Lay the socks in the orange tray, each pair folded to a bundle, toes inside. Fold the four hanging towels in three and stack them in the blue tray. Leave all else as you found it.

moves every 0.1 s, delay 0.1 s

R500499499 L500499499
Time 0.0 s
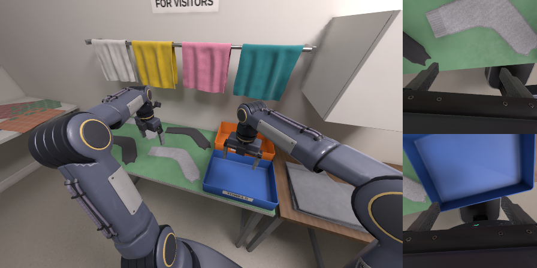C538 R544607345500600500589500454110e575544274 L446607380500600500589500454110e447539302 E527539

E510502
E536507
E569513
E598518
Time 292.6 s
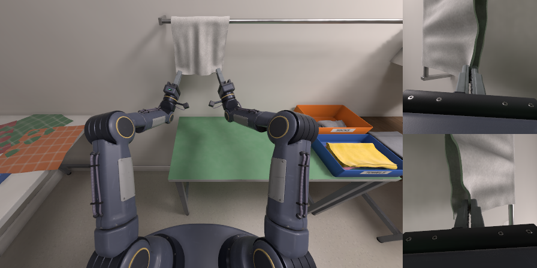C544 R525559429467437570500426433003e566559321 L479561429532436570500574567004e444560321 E500545

R500499498500500500490
hold
hold
R500499499
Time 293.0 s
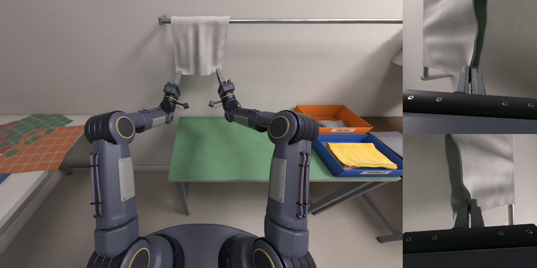C544 R525558429467437570500426433003e566559321 L479561429532436570500574567004e444560321 E500545

hold
hold
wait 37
R501497494495499499500 L500495494494500500500
R501495489489498499500 L499491488488501500500
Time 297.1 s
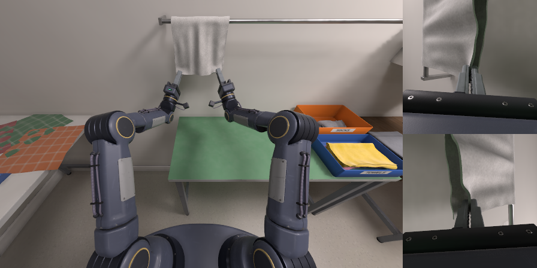C544 R525558429467437570500426433003e566559321 L479561429532436570500574567004e444560321 E500545

R501492484486498499500 L499488482486501500500
R500494484485498499500 L499491483485501501500
R500494483485497498500 L500491483485501501500
R501492481485497498500 L499489480485501501500
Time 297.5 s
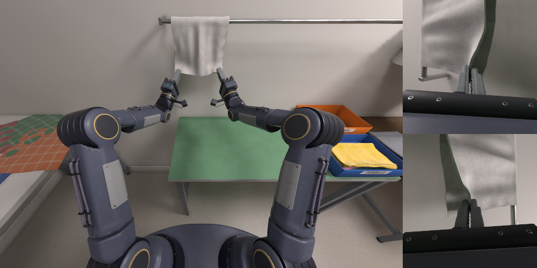C544 R525557424465451579501415447003e570550311 L479558424533451580500585552004e441549310 E500545

R501491480485497498500 L500489479486500500500
R500491479485498499500 L500488478486500500500
R500491477484499499500 L500489476484501501500
R500491474484499500500 L499489473483501500500
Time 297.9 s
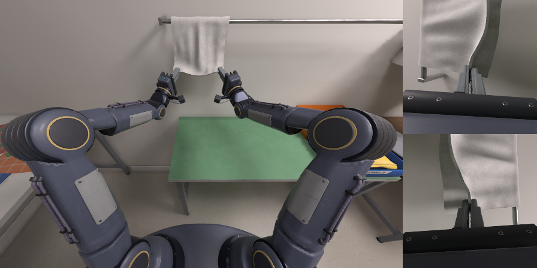C544 R526553416460469587500406467003e574541297 L479554416534468589500594534004e438540295 E500545

R501489471483500500500 L499488471483500500500
R501489469483500500500 L500488470483500500500
R501487467483500500500 L499487468483500500500
R500487467483500500500 L499487467483500500500
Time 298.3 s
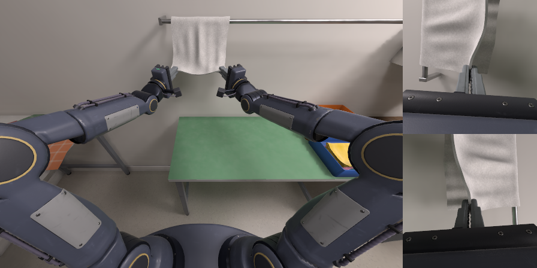C544 R526549405460490591500401490003e578535281 L478549405534490593500599510003e434534278 E500545

R500485467483500500500 L500487467483500501500
R500485468483500499500 L500486468483501501500
R500484470486500499500 L500484470486500500500
R500483471489500500500 L499483471490500500500
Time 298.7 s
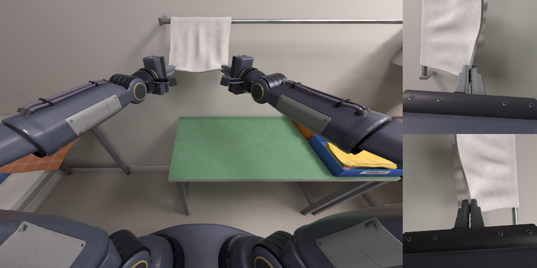C544 R526544392460512591500401514003e582533267 L478544391535513593500599486003e430533264 E500545

R501481471491501500500 L499480471491500500500
R500479472491501500500 L499480472491500500500
R500478473491501499500 L500478472491500500500
R500479473491501499500 L500479473492500500500
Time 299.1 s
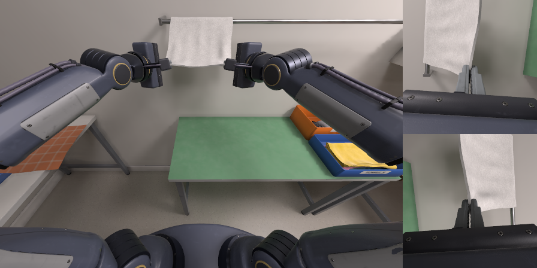C544 R527536380461525589500404528003e585534259 L478536380535526590501596472003e426534256 E500545

R500479472492501500500 L500478472492500500500
R501479472492501500500 L500478472492500500500
R500479472493501500500 L500479473493500501500
R500479473495501499500 L500480473495500501500
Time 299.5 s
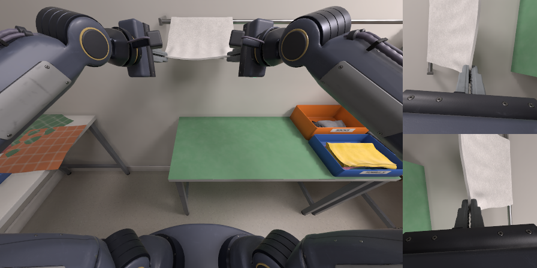C544 R527527369463536585500408539003e586534256 L477527369535536587501592461003e424535253 E500545

R500480472496501499500 L499480473496500500500
R500480472496501500500 L500479472496500500500
R501480472497501500500 L500480472496500500500
R501480473497501499500 L500481472497500500500
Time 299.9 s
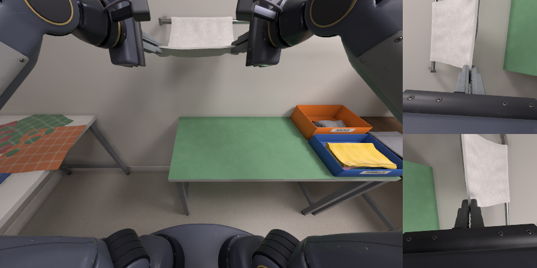C544 R527519358464542583500411545003e587535254 L477519358534542584500589455003e423536252 E500545

R500481472496501499500 L500481472497500500500
R500482474496501500500 L499481474497499500500
R500489484 L500488484
R500496494499500500500 L501495494499500500500
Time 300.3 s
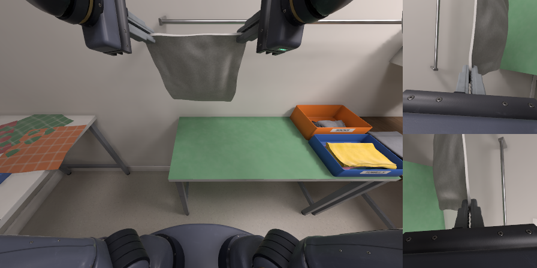C544 R527511347466546582500413549003e588535255 L477511347534546582501587451003e422536251 E500545

hold
L500500500
hold
hold
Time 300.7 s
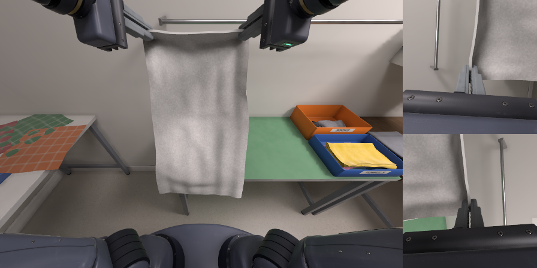C544 R527510345466547581500413550003e587535255 L477510345534547582501587450003e422536252 E500545

R500499499
hold
hold
hold
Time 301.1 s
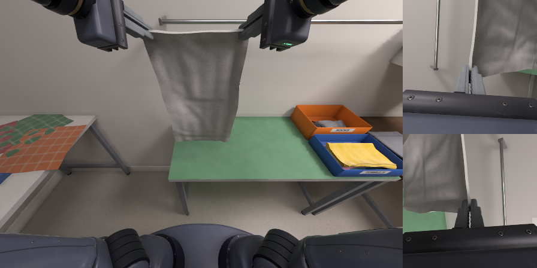C544 R527510345466547581500413550003e587535255 L477510345534547582501587450003e422536252 E500545

hold
hold
hold
hold
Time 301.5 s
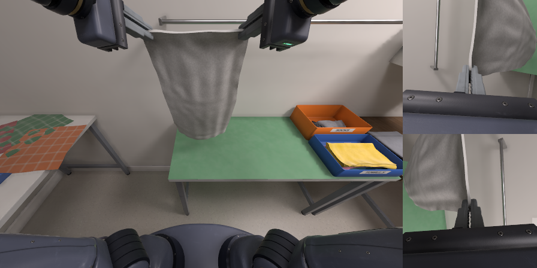C544 R527510345466547581500413550003e587535255 L477510345534547582501587450003e422536252 E500545

hold
B500498500
B500493500
B500487500
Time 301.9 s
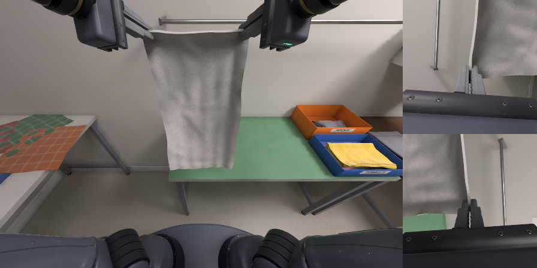C544 R527510345466547581500413550003e588535255 L477510345534547582501587450003e422536252 E500545

B500481500
B500475500
B500470500
B500464500
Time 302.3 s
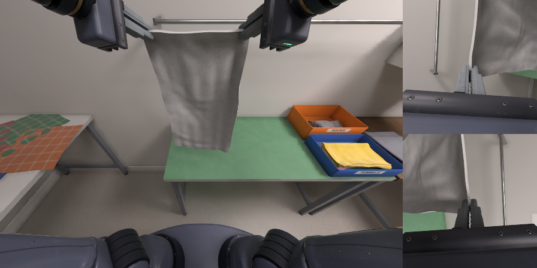C544 R527510345466547582500413550003e588535255 L477510345534547582501587450003e423536252 E500545

B500459500
B500454500
B500449500
B500445500
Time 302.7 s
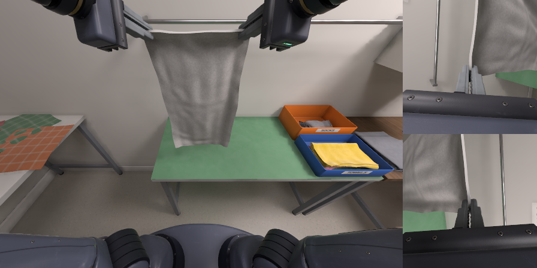C544 R527510345466547582500413550003e588535255 L477510345534547582501587450003e423536252 E500545

B500442499
B500437499
B500434500
B500430500
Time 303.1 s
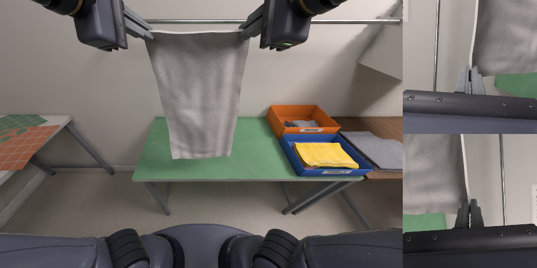C544 R527510345466547582500413550003e588535255 L477510345534547582501587450003e422536252 E500545

B500429500
B500426500
R501500499 B500425500
B500423500
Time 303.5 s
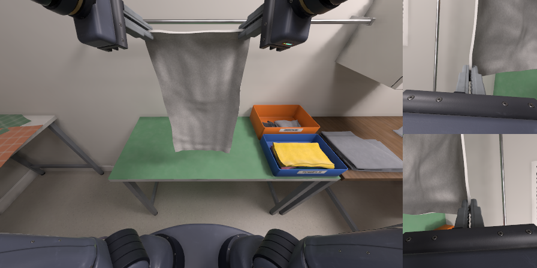C544 R527510345466547581500413550003e587535255 L477510345534547582501587450003e422536252 E500545

B501423500
B501423499
B500423499
B500425500
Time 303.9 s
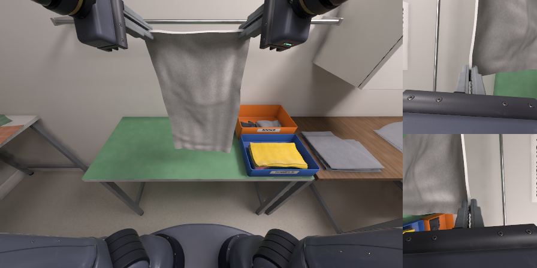C544 R527510345466547582500413550003e588535255 L477510345534547582501587450003e422536252 E500545

B500425500
B500425500
B500428500
B500430500
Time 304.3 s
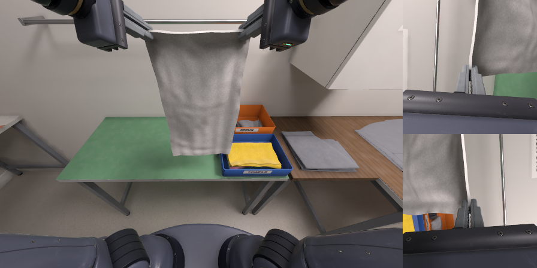C544 R527510345466547581500413550003e587535255 L477510345534547582501587450003e422536252 E500545

B500433500
B500438500
B500441500
B500444499
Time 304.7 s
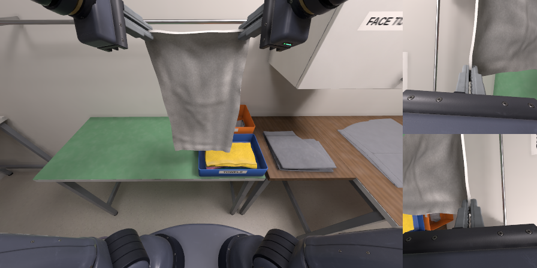C544 R527510345465547581500413550003e587535255 L477510345534547582500587450003e422536252 E500545

B500450499
B500454500
B500460500
B500464500
